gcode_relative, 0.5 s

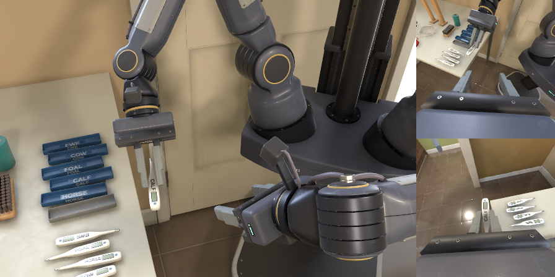R 446 -317 135, 65 40 -65, 49 -87 -4, 17. L 509 -131 213, -45 -65 -61, -82 57 0, 63. Camera 939 -31 721, -71 -25 -65, -33 94 -1

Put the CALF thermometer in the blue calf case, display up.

T1 G91 G1 X7.1 Y-47.3 Z-15.4 A-0.6 B3.3 C-20.1 S9.7
T2 G91 G1 X1.0 Y0.0 Z-0.1 A0.0 B0.0 C0.0 S70.2
